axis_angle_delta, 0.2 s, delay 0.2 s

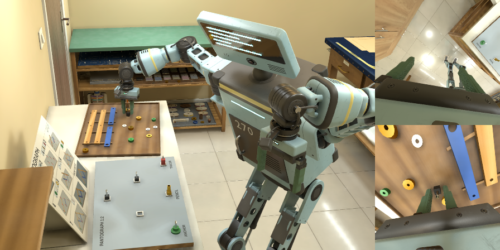R 212 -742 30, 0 0 -100, 67 -74 0, 28. L 452 418 389, 0 0 -100, 0 -100 0, 110. Base. Camera 1245 1063 1067, -54 -70 -47, -79 61 1

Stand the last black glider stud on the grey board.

right position: 0.0 0.0 -0.2; rotation: -0.79 -0.24 -0.56 0.1
left position: 0.0 0.0 0.0
base: 0.0 0.0 0.0
